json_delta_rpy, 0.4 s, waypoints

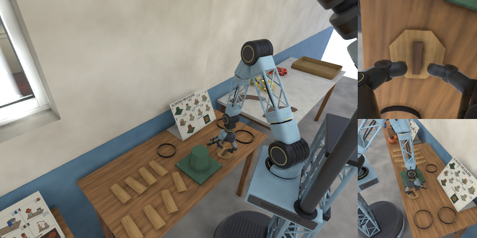R 407 -241 44, 0 0 -100, 100 -9 0, 32, tips 0 -29 158, 30 122 159, 0 27 160, -30 122 159. Base. Camera 166 912 1130, 38 -71 -59, -88 -48 2

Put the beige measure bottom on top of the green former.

{"arm": {"position": {"x": 0.3, "y": -1.3, "z": -30.8}, "rotation": {"roll": 0.0, "pitch": -0.1, "yaw": 0.0}, "thumb": {"thumb_x": 0.0, "thumb_y": 0.3, "thumb_z": -0.1}, "index": {"index_x": 0.0, "index_y": 3.2, "index_z": -3.2}, "middle": {"middle_x": 0.0, "middle_y": 0.1, "middle_z": -0.1}, "ring": {"ring_x": 0.0, "ring_y": 3.2, "ring_z": -3.2}}}
